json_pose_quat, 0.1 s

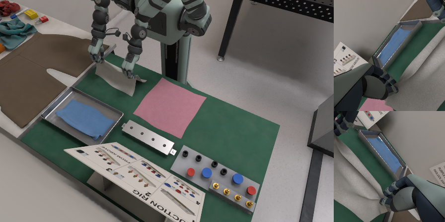R 406 -150 94, -1 0 -100, 100 1 -1, 1, tips 13 31 105, 18 45 105, 4 45 105, -11 39 102. L 410 34 94, 1 0 -100, -100 -1 -1, 1, tips 12 -33 105, 18 -47 105, 3 -46 105, -10 -42 102. Base. Camera 868 515 802, -45 -27 -85, -51 86 -1
{"right": {"position": [0.406, -0.150, 0.094], "rotation": [0.003, -0.702, -0.712, 0.005], "gripper": 0.001, "thumb": [0.013, 0.031, 0.105], "index": [0.018, 0.045, 0.105], "middle": [0.004, 0.045, 0.105], "ring": [-0.011, 0.039, 0.102]}, "left": {"position": [0.410, 0.034, 0.094], "rotation": [0.003, -0.711, 0.703, -0.003], "gripper": 0.001, "thumb": [0.012, -0.033, 0.105], "index": [0.018, -0.047, 0.105], "middle": [0.003, -0.046, 0.105], "ring": [-0.010, -0.042, 0.102]}, "base": [0.000, 0.000, 0.000]}

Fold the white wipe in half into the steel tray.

{"right": {"position": [0.410, -0.149, 0.110], "rotation": [0.004, -0.702, -0.712, 0.006], "gripper": 0.000, "thumb": [0.013, 0.033, 0.104], "index": [0.018, 0.042, 0.105]}, "left": {"position": [0.413, 0.034, 0.112], "gripper": 0.000, "thumb": [0.013, -0.036, 0.104], "index": [0.018, -0.046, 0.105], "middle": [0.004, -0.045, 0.104]}}
